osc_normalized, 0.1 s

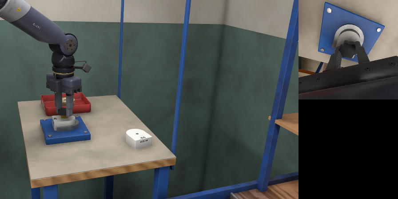R 465 101 877, 0 0 -100, 44 -90 0, 34. Camera 106 -911 1296, 53 78 -33, 84 -55 7

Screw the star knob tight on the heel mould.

[0.000, 0.000, 0.000, 0.000, 0.000, 0.058, 1.00]
